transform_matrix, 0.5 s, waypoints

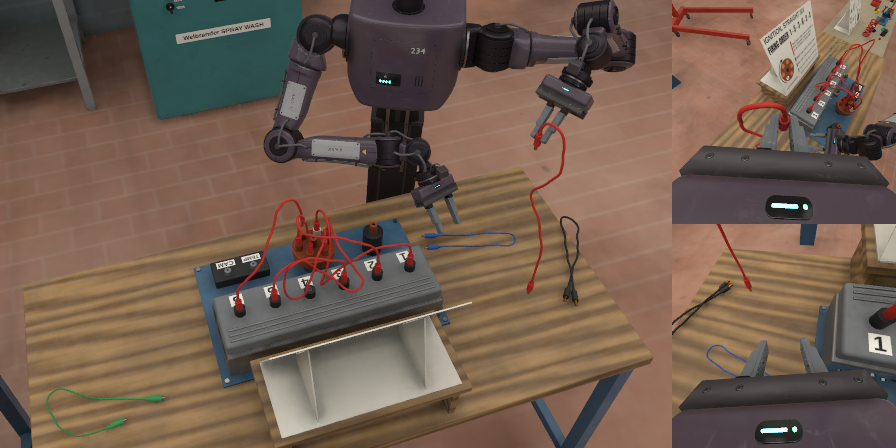R 378 158 149, 54 47 -70, 66 -76 0, 46. L 422 314 518, 61 -44 -66, -58 -81 0, 14. Base. Camera 1649 -6 1590, -65 -7 -76, -11 99 1
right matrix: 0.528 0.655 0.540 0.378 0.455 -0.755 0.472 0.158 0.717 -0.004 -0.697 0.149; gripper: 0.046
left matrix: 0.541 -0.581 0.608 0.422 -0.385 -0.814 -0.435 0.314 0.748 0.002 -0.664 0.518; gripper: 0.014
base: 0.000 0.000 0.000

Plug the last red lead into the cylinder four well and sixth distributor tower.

right matrix: 0.527 0.657 0.539 0.377 0.456 -0.754 0.473 0.158 0.717 -0.004 -0.697 0.148
left matrix: 0.607 -0.582 0.541 0.417 -0.433 -0.813 -0.389 0.312 0.666 0.002 -0.746 0.454; gripper: 0.000
